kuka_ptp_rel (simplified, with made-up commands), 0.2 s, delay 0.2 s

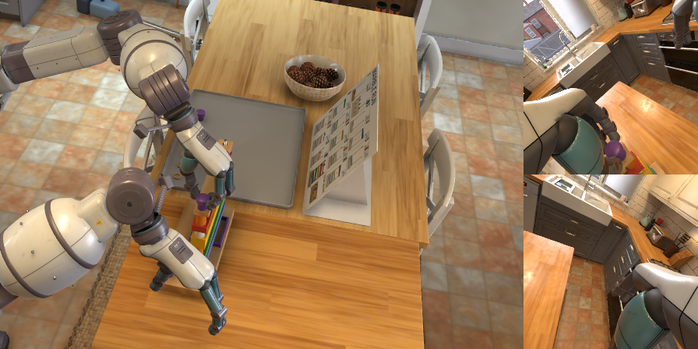R joints 143 66 -73 87 67 -98 43, 777 -553 288, 0 0 -100, 87 -50 0, 119, tips 21 -14 152, 30 130 154, 6 130 155. L joints 150 1 -82 70 81 -82 51, 784 -273 301, 0 0 -100, -94 35 0, 17, tips 21 -36 152, 34 -77 154, 9 -69 153. Torso joints 286. Base. Camera 816 -1385 1345, 6 75 -65, 99 3 12

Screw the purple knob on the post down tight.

R: PTP_REL {A1 0.03, A2 0.03, A3 0.02, A4 0.07, A5 0.01, A6 -0.04, A7 0.03}
L: PTP_REL {A1 -1.41, A2 0.81, A3 1.82, A4 0.05, A5 1.24, A6 1.95, A7 -7.22}
L: GRIP(1.5)
